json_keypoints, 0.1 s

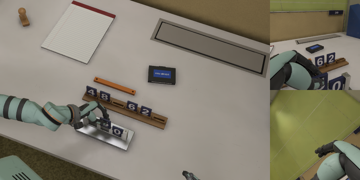R 427 -158 353, -14 98 16, 95 9 28, 81, tips 13 -10 103, 18 89 104, 3 90 105. L 543 183 99, 30 -62 -72, -93 -35 -10, 2, tips 13 -31 104, 18 -45 105, 4 -45 105. Camera 141 -196 1168, 44 31 -84, 67 -74 8
{"right": {"points": [443.9, -275.3, 333.2, 378.9, -162.7, 338.3, 475.0, -153.5, 367.0], "thumb": [12.6, -10.3, 103.3], "index": [17.8, 89.0, 104.3], "middle": [3.4, 89.6, 105.3]}, "left": {"points": [506.5, 257.1, 185.6, 533.0, 179.1, 97.6, 553.1, 186.6, 99.7], "thumb": [12.7, -30.5, 104.4], "index": [17.6, -44.8, 105.0], "middle": [3.7, -44.7, 104.9]}}

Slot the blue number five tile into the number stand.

{"right": {"points": [444.1, -275.3, 333.2, 379.1, -162.7, 338.3, 475.1, -153.6, 366.9]}, "left": {"points": [506.5, 257.1, 183.9, 533.8, 179.4, 96.0, 552.4, 186.4, 97.9], "thumb": [13.2, -39.9, 101.4], "index": [17.1, -38.7, 102.6], "middle": [3.8, -41.3, 103.1]}}
